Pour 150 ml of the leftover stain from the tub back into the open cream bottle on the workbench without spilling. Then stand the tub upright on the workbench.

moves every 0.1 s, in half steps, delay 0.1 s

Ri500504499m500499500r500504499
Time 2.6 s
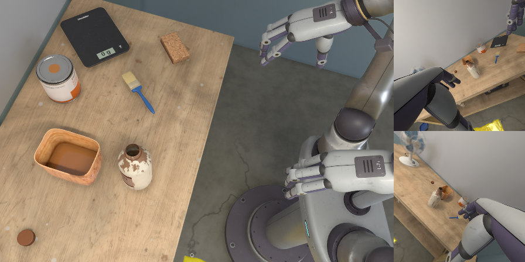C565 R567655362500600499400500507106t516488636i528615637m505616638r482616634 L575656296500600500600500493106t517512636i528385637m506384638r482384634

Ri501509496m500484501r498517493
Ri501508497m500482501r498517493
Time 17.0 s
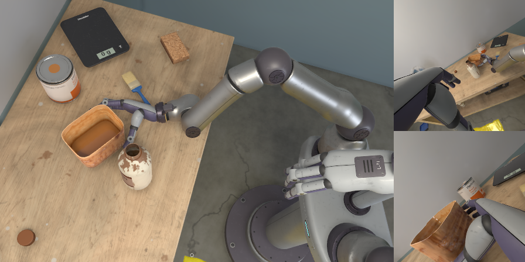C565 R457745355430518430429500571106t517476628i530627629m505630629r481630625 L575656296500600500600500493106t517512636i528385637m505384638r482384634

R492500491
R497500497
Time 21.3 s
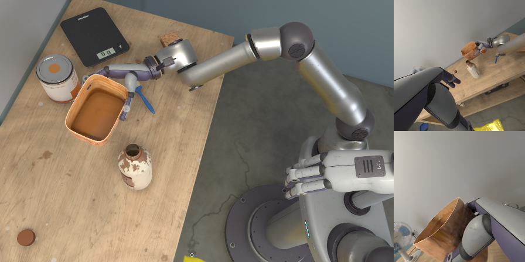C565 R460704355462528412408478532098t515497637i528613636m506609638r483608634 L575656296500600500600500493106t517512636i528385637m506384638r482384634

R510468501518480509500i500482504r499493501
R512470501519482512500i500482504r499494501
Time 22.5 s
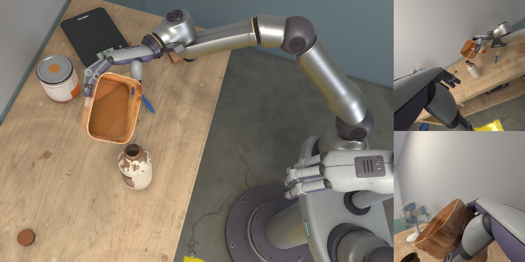C565 R467693355474551418411455500099t516496637i528614636m505609639r483608635 L575656296500600500600500493106t517512636i528385637m505384638r482384634

Ri501483504r499494501
Ri501483504m499477499r499494501
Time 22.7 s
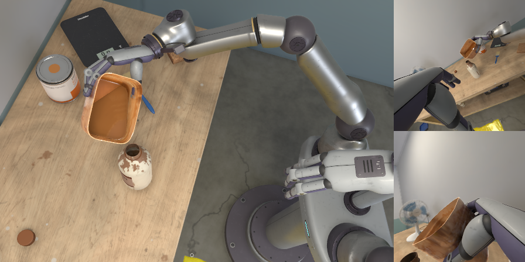C565 R467693355474552418411455500099t516496637i528614636m506609639r483608635 L575656296500600500600500493106t517512636i528385637m505384638r482384634

Ri501483504m499477499r499494501
Ri501483504m499477499r499494501
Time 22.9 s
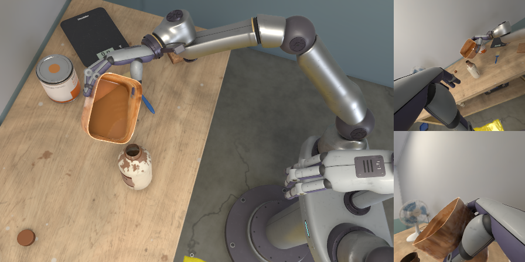C565 R467693355474552418411455500099t516496637i528614636m505608639r483608635 L575656296500600500600500493106t517512636i528385637m505384638r482384634

R502496501i501483504m499477498r499494501
R502496501501500502500t503537502i501483504m499477498r498494501
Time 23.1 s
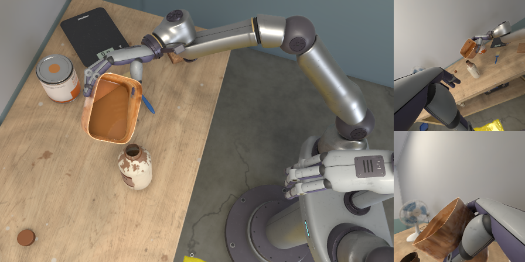C565 R467693355474552418411455500099t516496637i528614636m506608639r483608635 L575656296500600500600500493106t517512636i528385637m505384638r482384634

R502496499503500503500i501483504m499477498r498494501
R503496497505502504500i501484504m499477498r498494501
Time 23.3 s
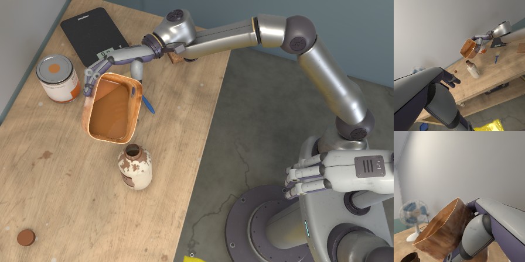C565 R467693355474552419411455500099t516496637i528614636m505608639r483608635 L575656296500600500600500493106t517512636i528385637m505384638r482384634

R505494497507502504500i501484504m499477498r498494501
R506494495508500507500i501484504m499477498r498494501
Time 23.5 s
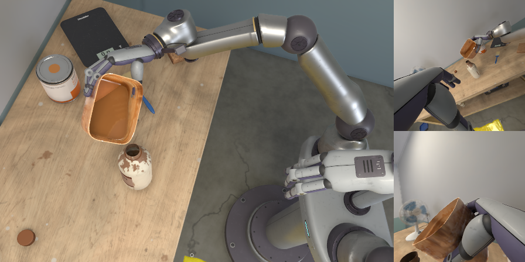C565 R467693354473553420411453499099t516496637i528614636m505608639r483608635 L575656296500600500600500493106t517512636i528385637m505384638r482384634

R506492495508500507500i502483504m499477498r498494501
R506492495508500507500i502483504m499477498r498494501
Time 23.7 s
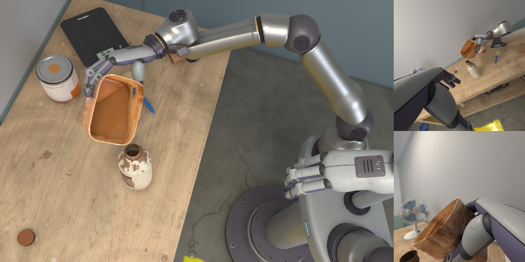C565 R468692354471556422413451497099t516496637i528614636m505608639r483608635 L575656296500600500600500493106t517512636i528385637m505384638r482384634

R506492495508500507500i502484504m499477498r498494501
R506492495508500507500i502484504m499477498r498494501
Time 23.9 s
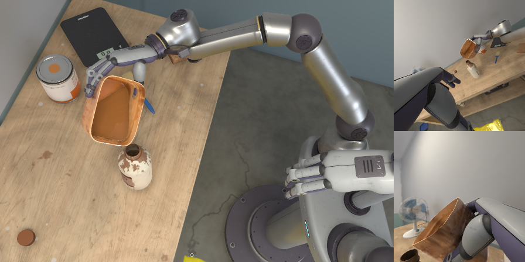C565 R468692354470557424414450496099t516496637i528614636m506608639r483608635 L575656296500600500600500493106t517512636i528385637m506384638r482384634

R506490495508500509500i502484504m499477498r498494501
R504492495508500509500i502484504m499477498r498494501
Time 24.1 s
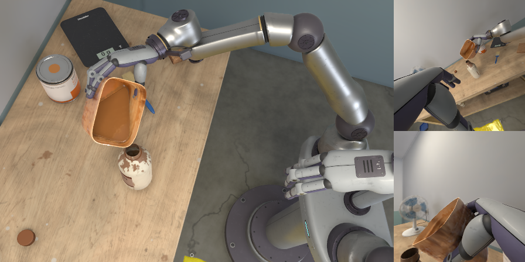C565 R469691353468560426415447494099t516496637i528614636m506608639r483608635 L575656296500600500600500493106t517512636i528385637m505384638r482384634

R504492495508500507500i502484504m499477498r498494501
R503492497507500506500i502484504m499477498r498494501
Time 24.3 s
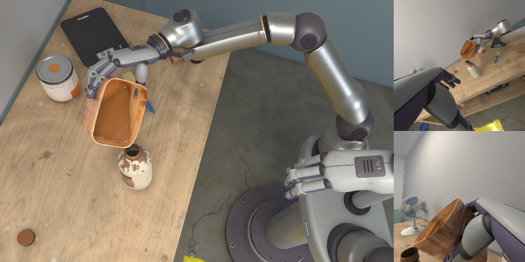C565 R469691353467561428417445493099t516496637i528614636m505608639r483608635 L575656296500600500600500493106t517512636i528385637m505384638r482384634

R505490497507500506500i502484504m499477498r498494501
R503490497507500506500t503536502i502484504m499477498r498494501
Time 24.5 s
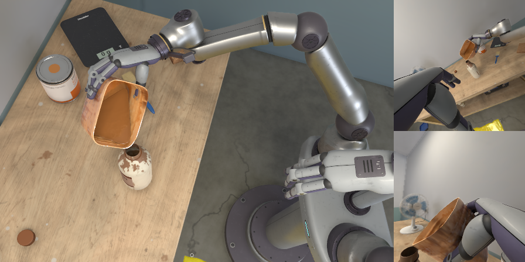C565 R469690352465562430418444491099t516496637i528614636m506608639r483608635 L575656296500600500600500493106t517512636i528385637m505384638r482384634

R503490497507500506500i502484504m499477498r498494501
R502492499507500506500i502484504m499477498r498494501
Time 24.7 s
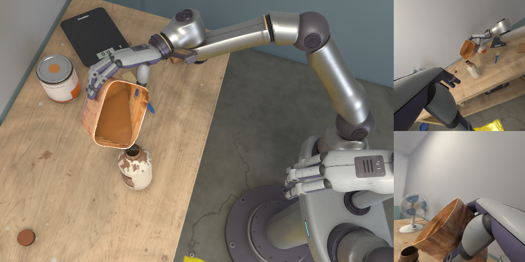C565 R470689352464563432419442489099t516495637i528614636m506608639r483608635 L575656296500600500600500493106t517512636i528385637m505384638r482384634

R502492499505500506500i502485504m499477498r498494501
R503494497503500505500i502485503m499477498r498494501
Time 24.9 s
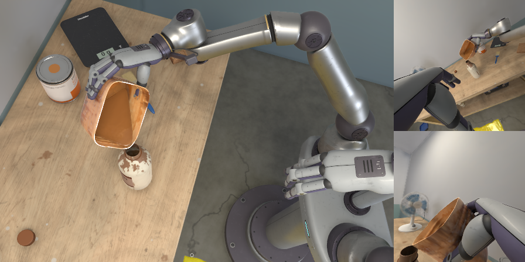C565 R470688352462564433420441488099t516495637i528614636m505608639r483608635 L575656296500600500600500493106t517512636i528385637m506384638r482384634

R503494497503500505500i502485504m499477498r498494501
R502494499503500503500i503485503m499477498r498494501
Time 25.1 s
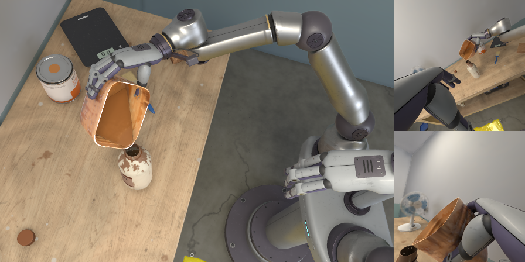C565 R470688351461565434421440487099t516495637i528614636m506608639r483608635 L575656296500600500600500493106t517512636i528385637m505384638r482384634

R502496499503500503500i503486503m499477498r498494501
Rt502536502i503485503m499477498r498494501
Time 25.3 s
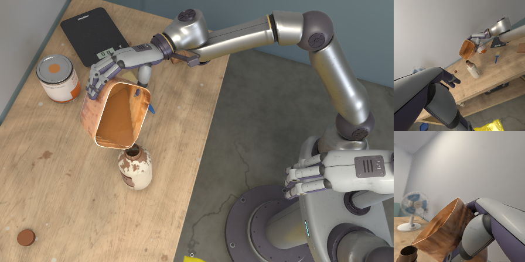C565 R470687351460565435422439486099t516496637i528614636m505608639r483608635 L575656296500600500600500493106t517512636i528385637m506384638r482384634

R500496500i503486503m499476498r498494501
R500496500502500501500i503487503m499476498r498494501
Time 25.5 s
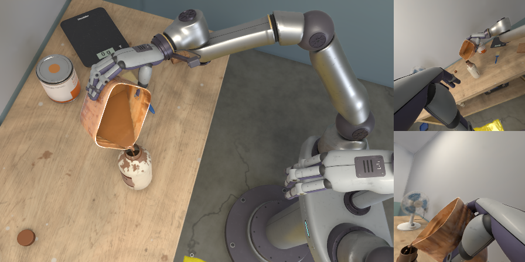C565 R470687351460565436423438485099t516496637i528613636m505608639r483608635 L575656296500600500600500493106t517512636i528385637m505384638r482384634

Ri503487503m499476498r498494501
R500496500499500502500i503487503m499476498r498494501
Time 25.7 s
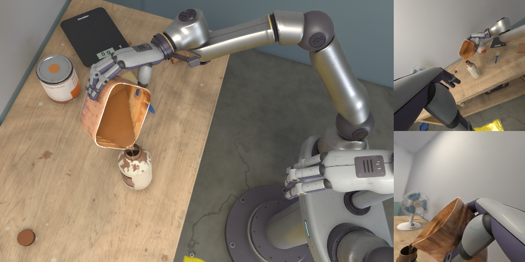C565 R470687351460566436423438485099t516496637i528613636m505608639r483608635 L575656296500600500600500493106t517512636i528385637m506384638r482384634

Ri503487503m499476498r498494501
R502498501i503487503m499476498r498494501
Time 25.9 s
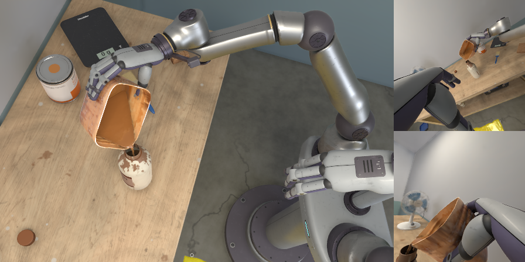C565 R470687351459566437423438485099t516496637i528613636m506608639r483608635 L575656296500600500600500493106t517512636i528385637m505384638r482384634

R502498501i503487503m499476498r498494501
R502498501501500502500i503487503m499476498r498494501
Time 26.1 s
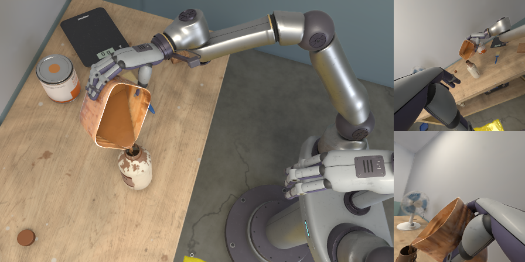C565 R470687351459566437423438485099t516496637i528613636m506608639r483608635 L575656296500600500600500493106t517512636i528385637m505384638r482384634

R500498500t501536502i503487503m499476498r498494501
Ri503487503m499476498r498494501
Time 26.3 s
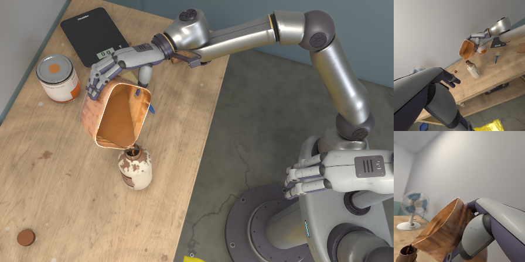C565 R470687351459566437424437484099t516496637i528613636m505608639r483608635 L575656296500600500600500493106t517512636i528385637m506384638r482384634

R500498500i503487503m499476498r498494501
Ri503487503m499476498r498494501
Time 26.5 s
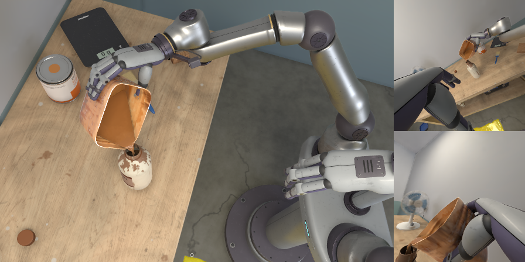C565 R470687351459566437424437484099t516496637i528613636m505608639r483608635 L575656296500600500600500493106t517512636i528385637m505384638r482384634

R500496500i503487503m499476498r498494501
R500496500502500501500i503487503m499476498r498494501
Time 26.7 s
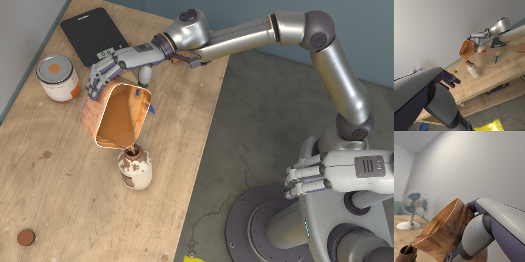C565 R470687351459566437424437484099t516496637i528613636m506608639r483608635 L575656296500600500600500493106t517512636i528385637m506384638r482384634

Ri503487503m499476498r498494501
R502498501i503487503m499476498r498494501
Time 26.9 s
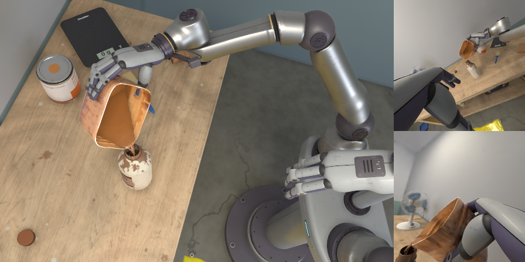C565 R470687351459566438424437484099t516496637i528613636m505608639r483608635 L575656296500600500600500493106t517512636i528385637m506384638r482384634

R502498499499500502500i503487503m499476498r498494501
Ri503487503m499476498r498494501
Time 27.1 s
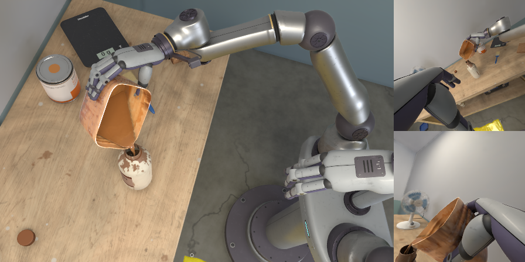C565 R470687351459567438424437484099t516496637i528613636m506608639r483608635 L575656296500600500600500493106t517512636i528385637m505384638r482384634

R500498500i503487503m499476498r498494501
Ri503487503m499476498r498494501
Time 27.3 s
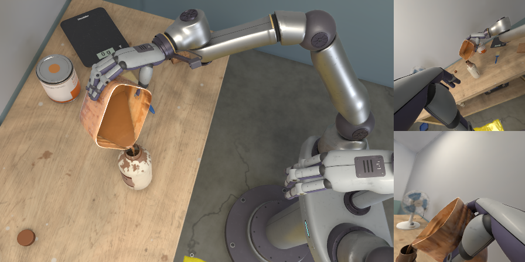C565 R471686351458566438424437483099t516496637i528613636m505608639r483608635 L575656296500600500600500493106t517512636i528385637m505384638r482384634

R500498500i503487503m499476498r498494501
R500498500502500501500i503487503m499476498r497494501
